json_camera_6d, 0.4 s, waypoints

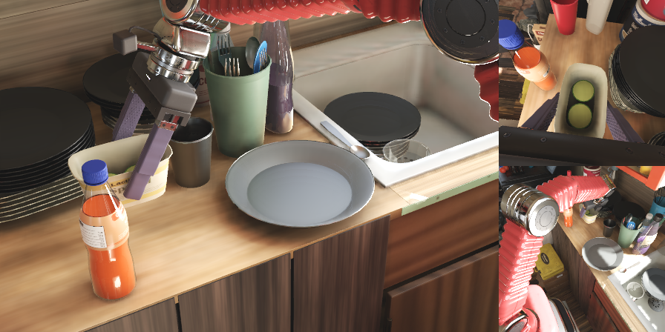R -183 10 1104, -42 85 33, -44 -51 74, 85. Camera 1642, -3 -82 -57
{"arm": {"position": [-0.183, 0.010, 1.104], "rotation": [-0.796, -0.170, -0.581, -0.436, -0.505, 0.745], "gripper": 0.085}}

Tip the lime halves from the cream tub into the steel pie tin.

{"arm": {"position": [-0.183, 0.003, 1.099], "rotation": [-0.795, -0.172, -0.582, -0.437, -0.504, 0.745], "gripper": 0.076}}
